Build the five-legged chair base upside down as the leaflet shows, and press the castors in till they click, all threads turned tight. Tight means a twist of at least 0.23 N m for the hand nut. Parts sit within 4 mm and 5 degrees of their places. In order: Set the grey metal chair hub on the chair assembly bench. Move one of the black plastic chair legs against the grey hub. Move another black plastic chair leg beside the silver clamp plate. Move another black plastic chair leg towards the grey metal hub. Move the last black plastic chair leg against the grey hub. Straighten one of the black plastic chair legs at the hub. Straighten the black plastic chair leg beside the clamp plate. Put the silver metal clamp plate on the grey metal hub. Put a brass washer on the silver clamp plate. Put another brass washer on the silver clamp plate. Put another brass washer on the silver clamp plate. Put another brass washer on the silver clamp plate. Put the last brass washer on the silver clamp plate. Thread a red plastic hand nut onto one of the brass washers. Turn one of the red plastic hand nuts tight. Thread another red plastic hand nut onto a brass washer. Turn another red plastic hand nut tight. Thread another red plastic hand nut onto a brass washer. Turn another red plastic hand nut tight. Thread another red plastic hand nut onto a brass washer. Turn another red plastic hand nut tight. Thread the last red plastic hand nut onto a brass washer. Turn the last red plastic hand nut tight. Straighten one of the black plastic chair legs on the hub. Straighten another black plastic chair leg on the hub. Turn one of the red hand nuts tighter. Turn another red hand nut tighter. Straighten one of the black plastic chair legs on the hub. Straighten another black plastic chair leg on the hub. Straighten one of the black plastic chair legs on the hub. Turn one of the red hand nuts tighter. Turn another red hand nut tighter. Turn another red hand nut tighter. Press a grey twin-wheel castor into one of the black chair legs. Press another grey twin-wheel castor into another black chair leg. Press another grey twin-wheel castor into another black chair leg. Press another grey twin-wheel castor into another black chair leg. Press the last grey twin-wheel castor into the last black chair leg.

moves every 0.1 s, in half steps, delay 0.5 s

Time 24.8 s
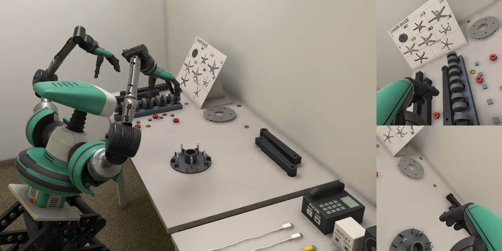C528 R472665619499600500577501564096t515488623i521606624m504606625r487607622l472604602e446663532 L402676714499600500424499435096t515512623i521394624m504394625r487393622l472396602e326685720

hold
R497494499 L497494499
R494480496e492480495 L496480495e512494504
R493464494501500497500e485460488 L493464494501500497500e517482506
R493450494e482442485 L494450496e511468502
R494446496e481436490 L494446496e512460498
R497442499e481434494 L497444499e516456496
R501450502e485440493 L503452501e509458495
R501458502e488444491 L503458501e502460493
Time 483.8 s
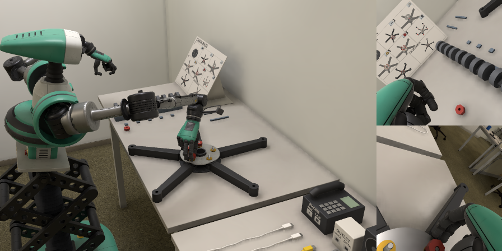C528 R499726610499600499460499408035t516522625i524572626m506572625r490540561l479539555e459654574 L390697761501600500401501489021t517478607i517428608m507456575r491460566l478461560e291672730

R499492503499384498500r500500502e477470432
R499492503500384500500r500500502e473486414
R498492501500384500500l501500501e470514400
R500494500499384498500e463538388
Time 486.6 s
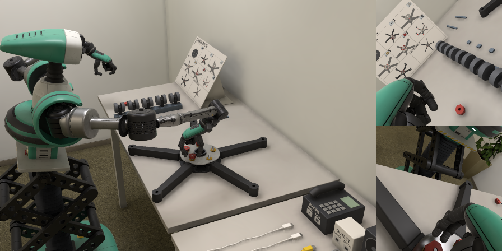C528 R499725610501600501401500514036t515522625i523572626m506572625r490540566l479539559e458665561 L390697761500600501401501489021t517478607i517428608m507456575r491460566l478461560e291672730

hold
R500500500500500500500
hold
R502498499
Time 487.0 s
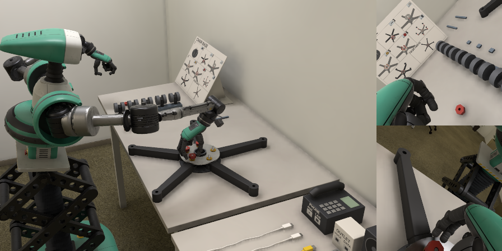C528 R499726610500600500403500475036t515522625i523572626m506572625r490540566l479539559e460664570 L390697761501600500401501489021t517478607i517428608m507456575r491460566l478461560e291672730

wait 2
Rt500501500i500499500m500499500
R498502501t500506500i500494500m500495500
R499502503501498502500
Rt500506500i500494500m500495500
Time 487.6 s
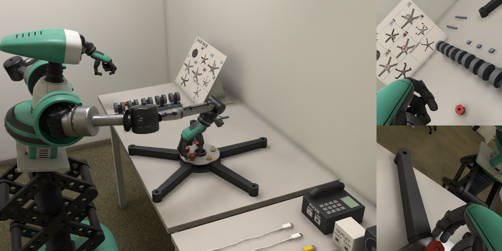C528 R499726610500600500403500475036t515522625i523572626m506572625r490540566l479539559e460664570 L390697761500600500401501489021t517478607i517428608m507456575r491460566l478461560e291672730

R500500500500504500500t500502500i500494500m500495500
R500500500500530500500t500504499i500498499m500498499
R500500500500558500500t501512497i499495498m500495498r500500498l500500498
R500500500500588500500t502521493i499492497m500492496r500500497e491500446
R500498500502608499500t503524492i498489497m500489496r500500497l501500497
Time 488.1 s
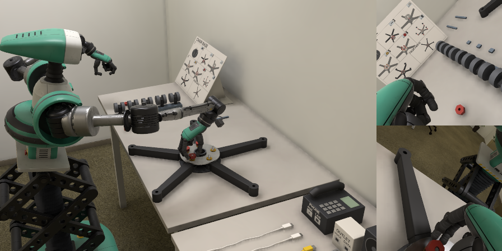C528 R499726610500600500403500474026t515526625i524567626m506567625r490540566l479539559e460664571 L390697761501600500401501489021t517478607i517428608m507456575r491460566l478461560e291672730

R500496500502616499500i498488496m499489495r500500497
R498496501502618499500t502524491m499488495r500500497l501501497e463496392
R498496501502620499500r500500497
R501494502504620499500r500500497l500500498
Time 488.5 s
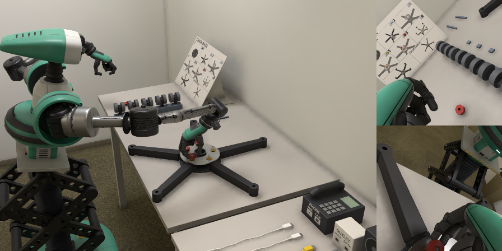C528 R499726610500600499400500503023t515528624i524565625m506566625r490540565l479539558e459666568 L390697761501600500401501489021t517478607i517428608m507456575r491460566l478461560e291672730

R501494502504616499500r500501497l500500498e438488408
R501492502504612499500
R501492504504602499500
R501492504504590499500r500501498l500501499
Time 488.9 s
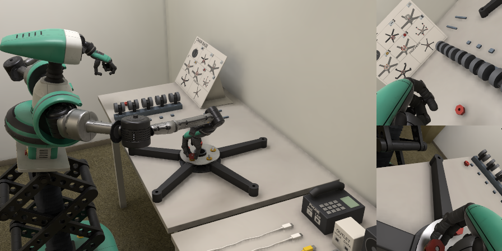C528 R499726610500600499427501569021t515529624i524564625m506565625r490540562l479539556e454665550 L390697761501600500401501489021t517478607i517428608m507456575r491460566l478461560e291672730

R501492504502584499500
R501492504502582499500
R501492504502580499500r499501499l500501499
R503490503502580499500
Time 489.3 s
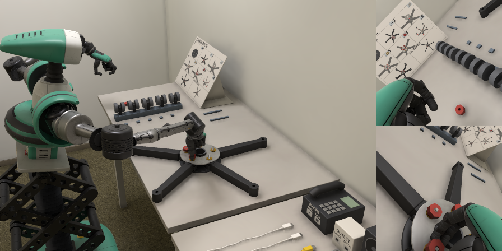C528 R499727610500600499513501599021t515529624i524564625m506565625r490541558l479540553e442663530 L390697761501600500401501489021t517478607i517428608m507456575r491460566l478461560e291672730

R503492503500588500500
R503492503499596498500
R503492503499604498500
R503492503500612500500
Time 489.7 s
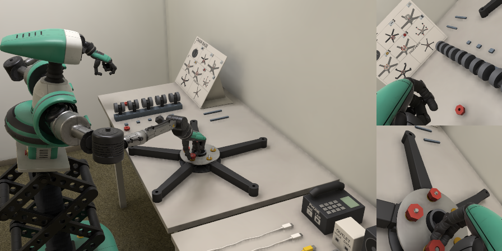C528 R499727610499600500567501574021t515529624i524564625m506565625r490541557l479541552e436663524 L390697761500600500401500489021t517478607i517428608m507456575r491460566l478461560e291672730

R505494502500618500500
R504494500498620501500e560484604
R503496501499620503500
R502496499499622503500t506525491i499490497r500501500
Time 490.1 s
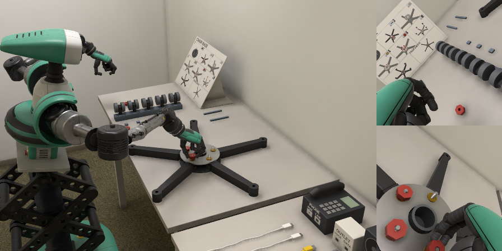C528 R499727610499600501598501518021t514529624i524563625m506565625r490542556l478542551e439662528 L390697761500600501401500489021t517478607i517428608m507456575r491460566l478461560e291672730

R502498499497620503500e533502596
R500500500498620505500e523476596
R500498500497604503500e513470581
R500498500497578503500e504476556
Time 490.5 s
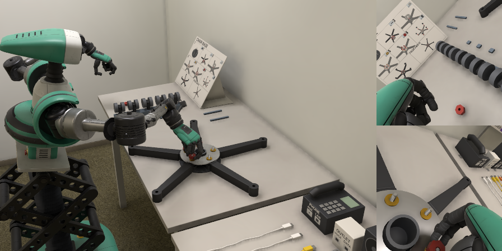C528 R499727610500600502579501439021t513529624i523563625m506565625r490542556l478542551e451659544 L390697761501600501401501489021t517478607i517428608m507456575r491460566l478461560e291672730

R500500500499558503500e501486538
R498500501501552502500e503494531
R498500501500548504500e499480537
R498500501500532504500e496476529
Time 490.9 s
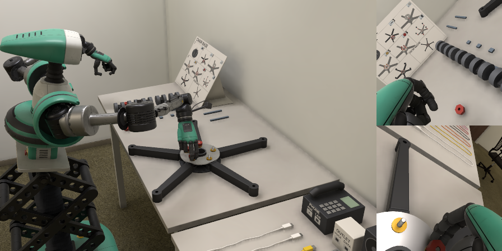C528 R500726610501600501505501400020t514529624i524563625m506566625r490543556l478542551e458658563 L390697761500600501401501489021t517478607i517428608m507456575r491460566l478461560e291672730

hold
hold
hold
hold
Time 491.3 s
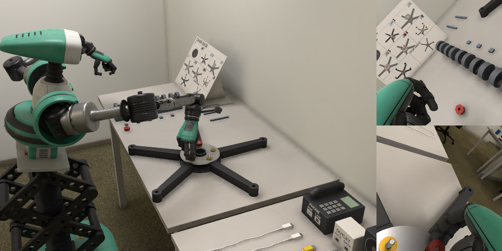C528 R500726610501600500463501407021t515529624i524563625m506565625r490543556l478542551e459655572 L390697761500600500401501489021t517478607i517428608m507456575r491460566l478461560e291672730

Rt502518495i498492498m500491497
Rt501506498i499497499m500497499
Rt500499500i500501500m500501500
Rt500499500i500501500m500501500
R500500500t500499500i500502500m500502500
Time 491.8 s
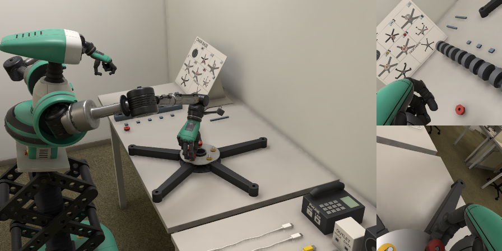C528 R500726610500600500454500411020t516529624i524563625m506565625r490543556l478542551e458652576 L390697761500600500401501489021t517478607i517428608m507456575r491460566l478461560e291672730

Rt500498500i500502500m500502500
Rt500495500i500506500m500505500r500499501l500499501
Rr500498504l500500503
Rt499497500m500502500l500499503
Ri499501500r500499507l501497504
R500498500500496500500l501498504
R500496500500472500500r500500504l500500502
R502492499499442498500r500500502l500500502e493474486
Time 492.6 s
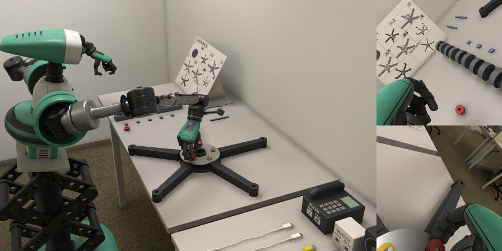C528 R500726610500600500454500411032t516524624i525569625m506570625r490542557l478541552e458652576 L390697761500600500401501489021t517478607i517428608m507456575r491460566l478461560e291672730

R500490500501412497500e488462468
R500488500502394499500r500500501l501500502e483460455
R498492501500384500500e484480433
R500492500499382498500e483506406
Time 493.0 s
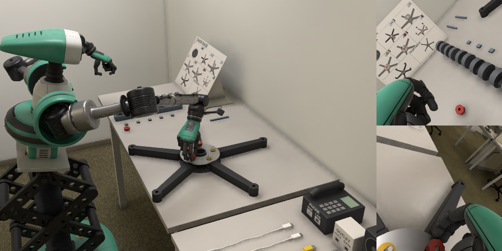C528 R500726610500600500457500410035t515522624i524572625m506571625r490540564l479539557e458652576 L390697761500600500401501489021t517478607i517428608m507456575r491460566l478461560e291672730

R501492502501384497500e480530392
R500492500501384497500e469536386
R498494501499384498500e460546385
R500492500499384498500
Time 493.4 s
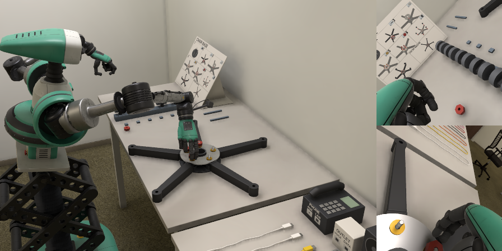C528 R500725610500600500522501402035t515522624i524572625m506571625r490540566l479539559e456645570 L389697761500600500401500489021t517478607i517428608m507456575r491460566l478461560e291672730

R501496497499386498500
R501496497501390497500e445532420
R499498496502400499500
R500498496502410499500
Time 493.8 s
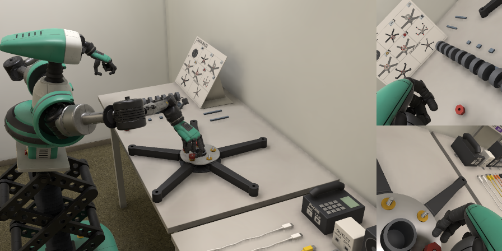C528 R500724611499600500588501453035t515522624i524572625m506571625r490540566l479539559e451649549 L390697761501600500401501489021t517478607i517428608m507456575r491460566l478461560e291672730

R501502497502416499500
R504502499500418500500
R503500497501420502500
R503500497501420502500
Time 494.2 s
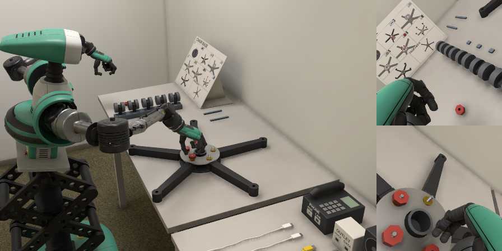C528 R499723611500600499595501533035t515522624i524572625m506571625r490540566l479539559e440657529 L390697761501600500401501489021t517478607i517428608m507456575r491460566l478461560e291672730

R501502497501414502500
R502504499501408502500
R502504499501400502500
R500504500499390503500
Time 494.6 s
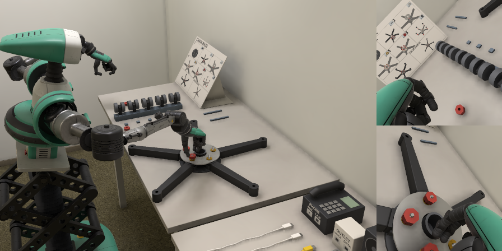C528 R499723611501600499557501582035t515522624i524572625m506571625r490540566l479539559e436660525 L390697761501600500401501489021t517478607i517428608m507456575r491460566l478461560e291672730

R500506500499384503500
R500506500499382503500e558508606
R500506500499382503500
R500506500498382501500e538502610
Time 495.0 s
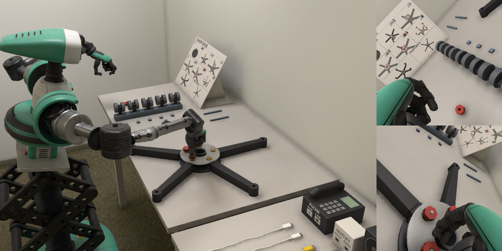C528 R500724610501600499497501600035t515522624i524572625m506571625r490540566l479539559e441662530 L390697761501600500401501489021t517478607i517428608m507456575r491460566l478461560e291672730

R498508501498382501500
R500508500496384500500
R500506500496416501500e509496559
R500502500496462501500
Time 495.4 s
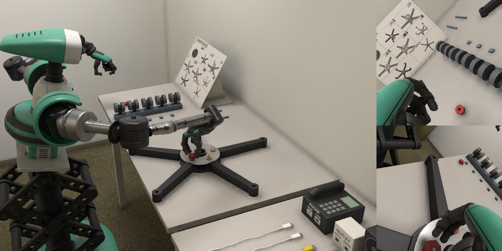C528 R500724610501600501424500564035t515522624i524572625m506571625r490540566l479539559e453665547 L390697761500600501401500489021t517478607i517428608m507456575r491460566l478461560e291672730

hold
hold
R499500498499500498500
Rt500506500i500494500m500494500
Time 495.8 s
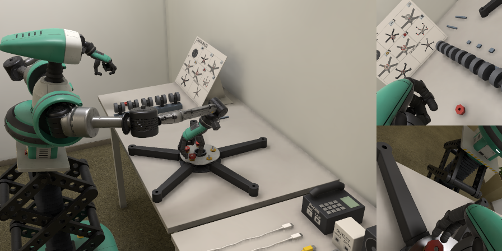C528 R500726611500600501401500487035t515522624i524572625m506571625r490540566l479539559e459666567 L390697761500600500401501489021t517478607i517428608m507456575r491460566l478461560e291672730

Rt500505500i500495500m500496500
R502500499500504500500t501507499i500497499m500497499r500500499
R500500500500528500500t501515496i499494498m500494497r500500497l500500498
R499500498500558500500t502523493i499490497m500489496
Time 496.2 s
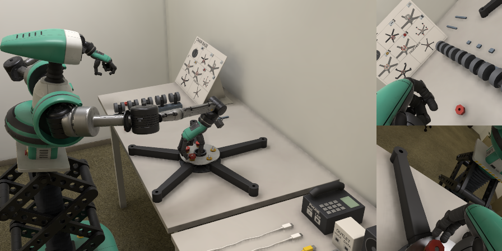C528 R500726610500600500402500479035t515522624i524572625m506571625r490540566l479539559e460665571 L390697761501600500401501489021t517478607i517428608m507456575r491460566l478461560e291672730

R499500498500588500500i499489497m500489496r500500497l501500497e490504444
R500498500500608500500t503521493m500489497r500500497
R498498501500616500500i498489497m500488496l501501498e470494402
R498496501502618499500t503521492r500500497l500500498
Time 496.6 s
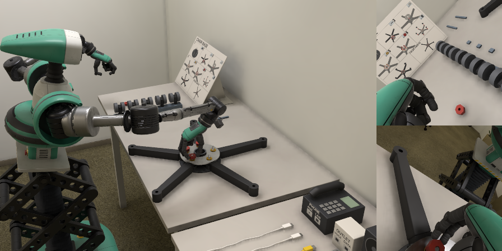C528 R500726610500600500402500482025t515528624i524567625m506568625r490540565l479539559e460665570 L390697761501600500401501489021t517478607i517428608m507456575r491460566l478461560e291672730

R500496500502618499500l500500498
R500496500504618499500e444490399
R501494502504614499500r500501497l500501498
R501494502504610499500
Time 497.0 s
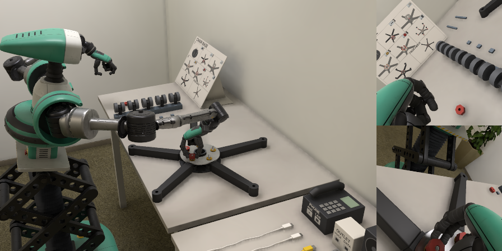C528 R500726610500600498411501546021t515530624i524566624m506567625r490540561l479539556e458666560 L390697761501600500401501489021t517478607i517428608m507456575r491460566l478461560e291672730

R501494502504600499500
R501494504503588497500t501522492r500501499l500501499
R501492504502582499500
R503492503502582499500
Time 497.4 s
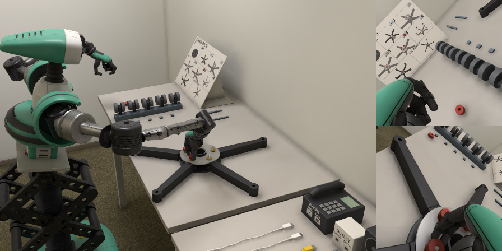C528 R500727610499600498476502597021t516530623i524566625m506566625r490540559l479540553e448664538 L390697761501600500401501489021t517478607i517428608m507456575r491460566l478461560e291672730

R503492503502582499500i498490497m499490496r499501499
R503492503502582499500
R503492503502590499500
R503494503500598500500
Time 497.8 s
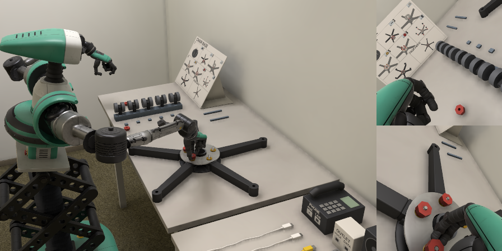C528 R499727610499600499544501590021t517529624i524565625m507566624r490542557l478541552e438663526 L390697761501600500401501489021t517478607i517428608m507456575r491460566l478461560e291672730

R505494502500608500500
R504494500500614500500
R504494500500618500500e562484592
R504496500498620501500
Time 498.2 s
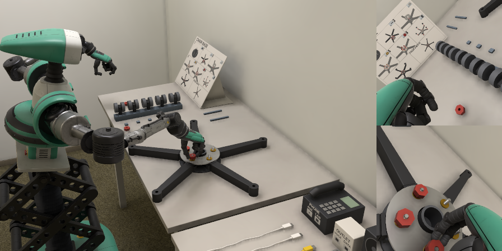C528 R499727610498600500587501550021t516529624i523565625m506565625r490542556l478542551e437663525 L390697761500600500401501489021t517478607i517428608m507456575r491460566l478461560e291672730

R504496500496620501500e551494603
R504498499497620503500
R501500497497618503500e529496591
R501500497498618505500i499493498r500501500e520478590
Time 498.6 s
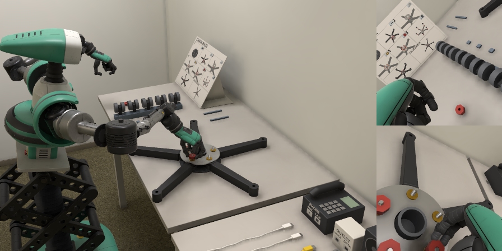C528 R499727610499600502599502484021t515529624i523564624m506565625r490542556l478542551e445661535 L390697761501600501401501489021t517478607i517428608m507456575r491460566l478461560e291672730

R499500498497598503500e510468573
R499500498499570503500e505480549
R499500498499552503500e501488532
R499500498499548503500e502494529
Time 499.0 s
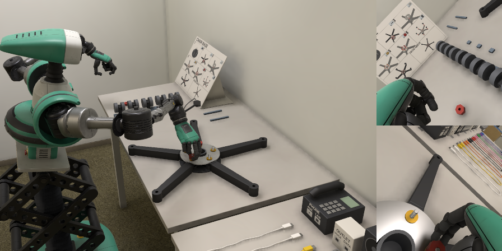C528 R500727610501600502552501415021t513529624i523563624m505566625r490542556l478542551e456660554 L390697761501600501401501489021t517478607i517428608m507456575r491460566l478461560e291672730

R497502499500546504500e500482536
R497502499500536504500e495470534
hold
hold
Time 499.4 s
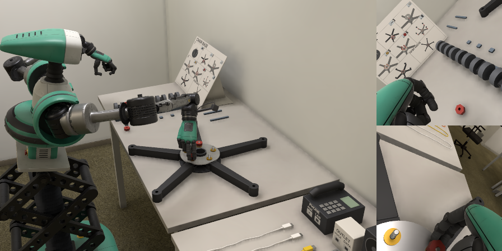C528 R500726610502600501482501402021t513529623i523564625m505566625r490543556l478542551e458656568 L390697761500600500401501489021t517478607i517428608m507456575r491460566l478461560e291672730

hold
Rt503516495i499494498m500492497
R497502499500500500500t501505499i500498500m500498500
Rt500499500i500501500m500501500
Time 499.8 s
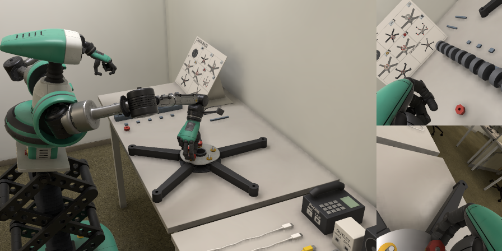C528 R500726610501600500456500410021t514529623i523564625m505566624r490543556l478542551e458652575 L390697761500600500401501489021t517478607i517428608m507456575r491460566l478461560e291672730

Ri500501500m500502500
Rt500499500i500502500m500502500
Rt500499500i500503500m500503500
Rt500497500i500504500m500503500
Rt500497500m500502500
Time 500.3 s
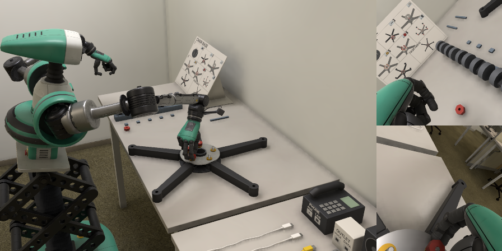C528 R500726610501600500455500411022t515529624i524565625m505566625r490543556l478542551e458651576 L390697761501600500401501489021t517478607i517428608m507456575r491460566l478461560e292672730

Rt500497500i500501500
Rt500498500i500501500r500500503l500498504
R502498499500494500500i500501500m501501500r500498506l500499503
R502494499500468500500i500502500r500499504l501498504
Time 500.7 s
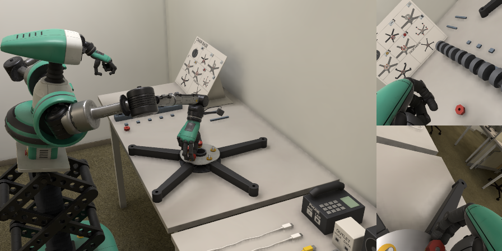C528 R500727610501600500455500411026t514526624i524566625m505568625r490543556l478542551e458651576 L390697761500600500401501489021t517478607i517428608m507456575r491460566l478461560e292672730

R502490499500438500500t501499501i500501501r500498505l501498503
R500490500502410499500l501499503e488464466
R498490501501392497500r500499503e482460451
R498490501499384498500r500500502l500500502e484486427
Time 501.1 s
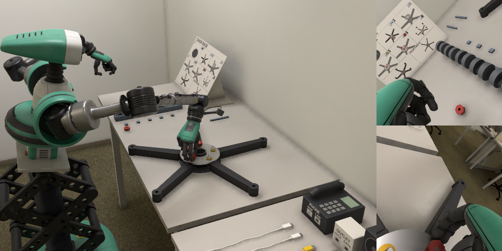C528 R500727610501600500455500411033t514523624i524570625m505571625r490543558l478540553e458651576 L390697761500600500401501489021t517478607i517428608m507456575r491460566l478461560e292672730

R498494501499382498500r500500502e484518406
R503490501501382497500l500500501e476532387
R501490502501382497500e466540385
R500494500499382498500e455540389
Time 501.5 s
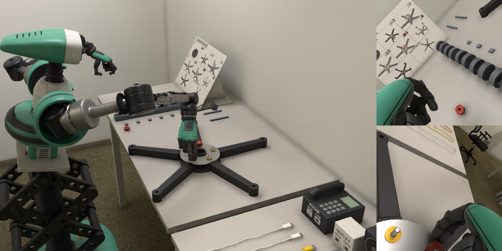C528 R500725610500600501504501400035t515522625i524571626m506571625r490540564l479538557e457647571 L390697761501600500401501489021t517478607i517428608m507456575r491460566l478461560e291672730

R499494498499382498500
R499496498499384498500
R499496498501388497500
R501498497502400499500e461524451
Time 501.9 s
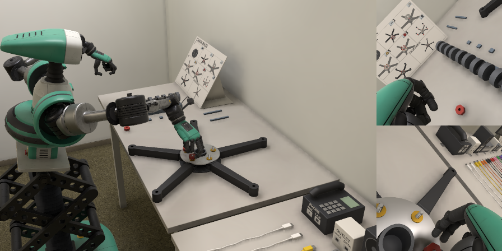C528 R500724610500600501571501430035t515522625i524571626m506571625r490540566l478538559e452648553 L390697761501600500401501489021t517478607i517428608m507456575r491460566l478461560e291672730

R501500497502412499500
R502500499500418500500
R501502497500420500500
R504500499501420502500i500501500
